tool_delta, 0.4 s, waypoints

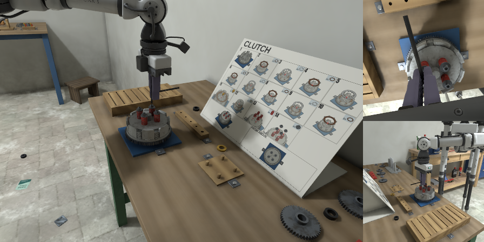R -65 264 591, 0 100 0, 52 0 -85, 4. Base. Camera 392, 3 51 86, 100 -5 0

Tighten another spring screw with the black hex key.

R500500502500500500496 B500500500
